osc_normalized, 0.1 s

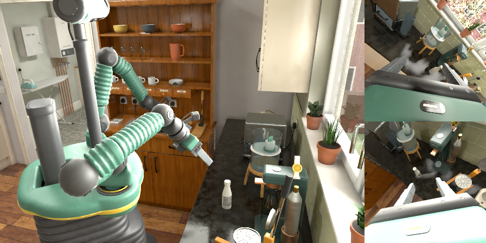R 379 -286 385, 60 15 -78, 19 -98 -4, 67. L 506 141 314, 69 -49 -53, -30 -86 41, 110. Base. Camera -28 -1118 893, 34 86 -37, 92 -38 -3

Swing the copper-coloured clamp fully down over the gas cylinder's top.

[0.000, 0.000, 0.000, 0.000, 0.000, 0.000, -0.22, 0.000, 0.000, 0.000, 0.000, 0.000, 0.000, -1.00, 0.001, 0.011, -0.020]
